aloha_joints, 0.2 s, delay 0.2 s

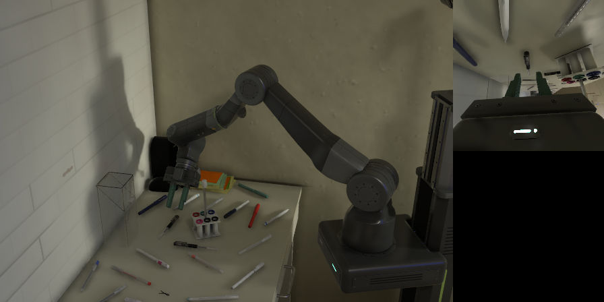R joints 38 64 55 44 76 63, 603 -293 59, 32 61 -72, -88 47 0, 32. Torso joints 416. Base. Camera 630 1256 977, -12 -90 -43, -99 13 -1
[0.665, 1.118, 0.958, 0.776, 1.325, 1.094, 0.29, 0.416, 0.000, 0.000, 0.000]

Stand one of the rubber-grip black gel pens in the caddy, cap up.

[0.644, 1.132, 0.971, 0.791, 1.288, 1.094, 0.29, 0.416, 0.000, 0.000, 0.000]
